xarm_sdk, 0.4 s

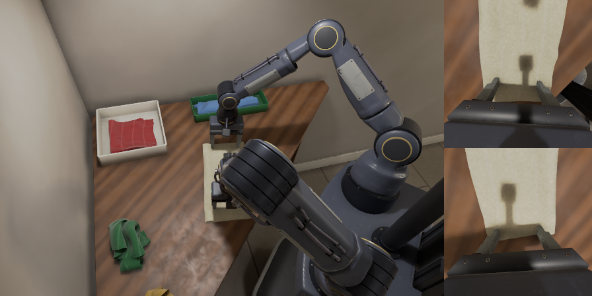R 539 -114 14, -4 6 -100, 84 53 0, 80. L 410 88 14, 5 -9 -99, -85 -53 0, 80. Base. Camera 225 521 889, 28 -55 -78, -87 -50 4
right.set_servo_cartesian([539.2, -114.5, 14.5, -179.9, -4.0, 122.3])
right.set_gripper_position(615)
left.set_servo_cartesian([410.2, 87.5, 14.4, 179.9, -6.1, -58.0])
left.set_gripper_position(617)
base.move(0.0, 0.0, 0.0)

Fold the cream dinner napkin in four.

right.set_servo_cartesian([569.6, -97.2, 12.6, -180.1, -4.1, 133.8])
left.set_servo_cartesian([401.8, 75.0, 12.8, 179.7, -5.8, -46.0])
left.set_gripper_position(616)
base.move(0.3, 0.0, 0.0)
